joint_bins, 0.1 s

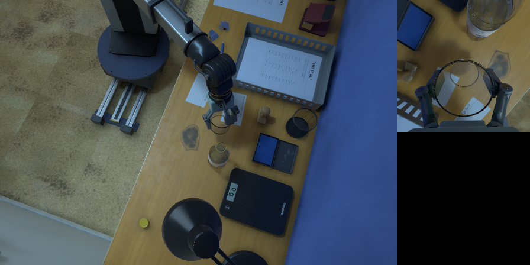R joints -43 91 130 137 -8 -74 23, 650 523 854, 31 12 -94, 36 -93 0, 77. Torso joints 561. Base. Camera 982 476 1783, -30 -3 -95, -8 100 0

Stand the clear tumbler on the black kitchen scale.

125 128 137 137 126 126 134 173 128 128 128 128
